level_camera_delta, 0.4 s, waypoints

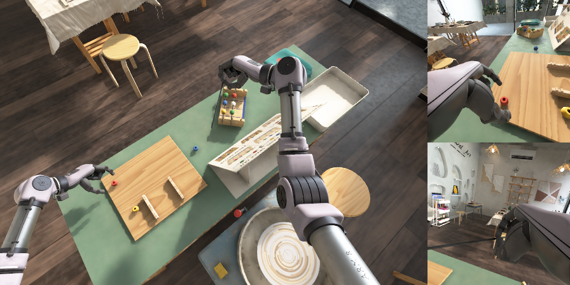R 28 533 478, -67 75 2, -52 -48 71, 0, tips 14 39 108, 21 50 109, 5 44 69, -11 40 61, -27 39 55. L -421 791 206, 45 88 -11, -24 0 -97, 39, tips 15 -10 124, 24 -83 125, 5 -44 74, -11 -40 66, -27 -38 59. Base. Head 0 65. Camera 857, 0 90 43, 100 0 0

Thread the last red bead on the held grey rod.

R500500500t503504498i500496497m500500500r500501499l500500499 L506539508500501500480t500486500i499516500m500500500r500500500l500500500 B500500500
